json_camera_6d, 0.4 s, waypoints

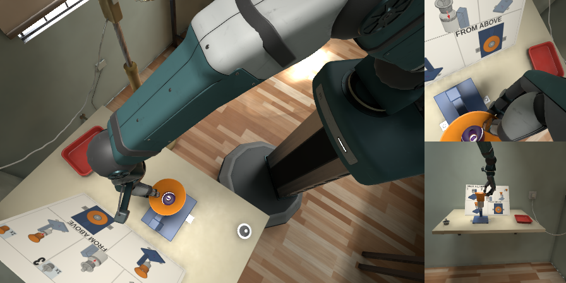R -148 131 553, 50 46 73, -83 3 55, 0, tips 15 41 123, 20 54 125, 4 54 125. Base. Camera 787, 11 -39 -92
{"arm": {"position": [-0.148, 0.131, 0.553], "rotation": [-0.234, 0.886, -0.401, -0.834, 0.029, 0.551], "gripper": 0.000, "thumb": [0.015, 0.041, 0.123], "index": [0.020, 0.054, 0.125], "middle": [0.004, 0.054, 0.125]}, "base": [0.000, 0.000, 0.000]}

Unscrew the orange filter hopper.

{"arm": {"position": [-0.138, 0.160, 0.541], "rotation": [0.623, 0.744, -0.241, -0.684, 0.668, 0.293], "gripper": 0.000, "thumb": [0.017, 0.056, 0.117], "index": [0.020, 0.042, 0.120], "middle": [0.005, 0.048, 0.123]}, "base": [0.000, 0.000, 0.000]}
